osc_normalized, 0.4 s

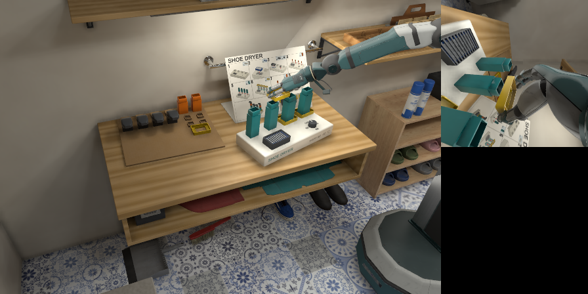R 694 -437 1026, 15 -67 -73, 99 12 9, 75, tips 15 1 124, 24 92 126, 6 90 125. Base. Camera 1389 670 1751, -29 -73 -62, -93 36 1

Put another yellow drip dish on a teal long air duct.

[0.127, 0.021, -0.132, -0.012, -0.022, 0.025, -0.25, 0.000, 0.000, 0.000, 0.000, 0.000, 0.000, 0.000, 0.000, 0.000, 0.000, 0.000, 0.000]
